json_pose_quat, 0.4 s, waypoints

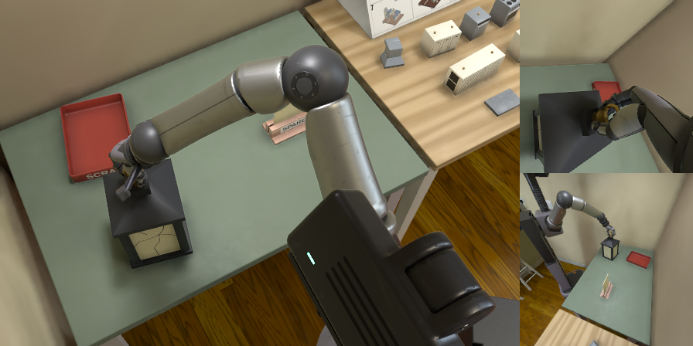R 504 -321 1059, -8 4 -100, 87 -48 -9, 18, tips 14 23 104, 18 54 105, 4 55 105, -10 48 102. Base. Camera 158 178 2002, 10 -50 -86, -98 -18 -1
{"arm": {"position": [0.504, -0.321, 1.059], "rotation": [0.039, -0.859, -0.509, 0.023], "gripper": 0.018, "thumb": [0.014, 0.023, 0.104], "index": [0.018, 0.054, 0.105], "middle": [0.004, 0.055, 0.105], "ring": [-0.010, 0.048, 0.102]}, "base": [0.000, 0.000, 0.000]}

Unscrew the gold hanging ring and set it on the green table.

{"arm": {"position": [0.502, -0.321, 1.058], "rotation": [0.027, -0.562, -0.826, 0.037], "gripper": 0.004, "thumb": [0.014, 0.039, 0.100], "index": [0.017, 0.044, 0.102], "middle": [0.004, 0.048, 0.103]}}
